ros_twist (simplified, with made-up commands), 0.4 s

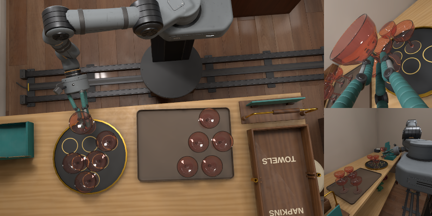R 454 -418 1038, 94 14 -32, 14 -99 0, 16. Base. Camera 617 -128 2253, -17 2 -99, 8 100 1

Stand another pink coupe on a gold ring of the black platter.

twist: {linear: {x: 0.020, y: -0.088, z: -0.143}, angular: {x: 0.00, y: 0.00, z: -0.23}}
gripper: {position: 0.000}
cmd_vel: {linear: {x: 0.000, y: 0.000}, angular: {z: 0.000}}
